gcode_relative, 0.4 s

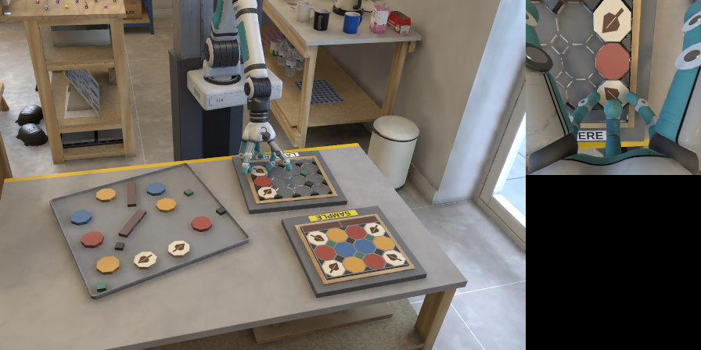R 561 -68 48, 35 -8 -93, -87 -41 -29, 98, tips 0 -119 127, 111 -36 130, 17 26 149, 12 -17 93, -30 -8 149. Base. Camera 1755 -686 969, -72 38 -58, 43 90 6

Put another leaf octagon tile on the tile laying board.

G91 G1 X0.0 Y0.0 Z0.0 A0.0 B0.0 C0.0 S104.8
M100 (middle) 9.3 9.3 3.3
M100 (little) -12.1 -6.0 3.4
